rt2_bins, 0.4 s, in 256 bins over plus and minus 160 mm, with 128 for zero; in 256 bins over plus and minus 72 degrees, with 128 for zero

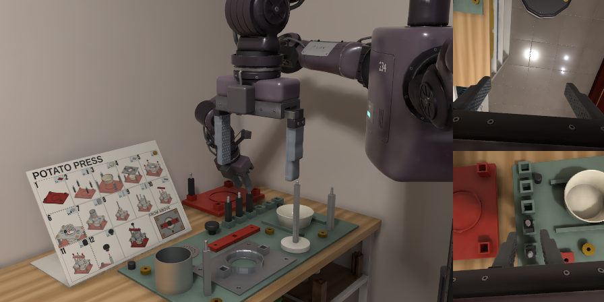R 397 -485 121, -32 -38 -87, -76 65 0, 34. L 378 279 422, 0 0 -100, -78 62 0, 110. Base. Camera 393 926 615, 4 -96 -26, -100 -4 -1

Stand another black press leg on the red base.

0 116 113 95 128 128 128 176 128 128 128 128 128 128 0 128 128 128
